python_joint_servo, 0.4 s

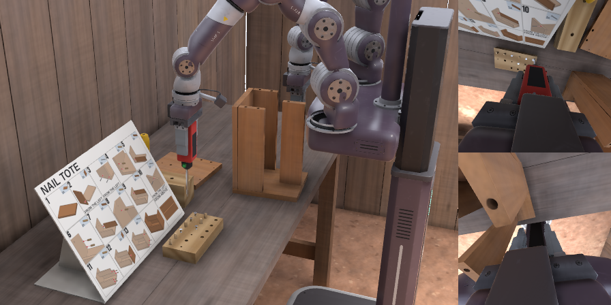R joints -44 -5 30 134 0 20 44, 214 -39 975, 0 0 -100, 1 -100 0, 39. L joints 27 16 24 101 1 38 -27, 397 356 994, 2 -1 -100, 2 -100 1, 46. Torso joints 730. Base. Camera -248 1692 1663, 33 -84 -42, -93 -37 0
right.servo_j([-0.772, -0.085, 0.527, 2.345, -0.004, 0.347, 0.769])
right.gripper.move(0.039)
left.servo_j([0.467, 0.277, 0.422, 1.755, 0.024, 0.669, -0.463])
left.gripper.move(0.046)
torso.move(0.730)
base.move(0.000, 0.000, 0.000)

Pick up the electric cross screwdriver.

right.servo_j([-0.772, -0.085, 0.528, 2.345, -0.007, 0.347, 0.771])
left.servo_j([0.668, 0.285, 0.459, 1.781, 0.011, 0.603, -0.677])
left.gripper.move(0.036)
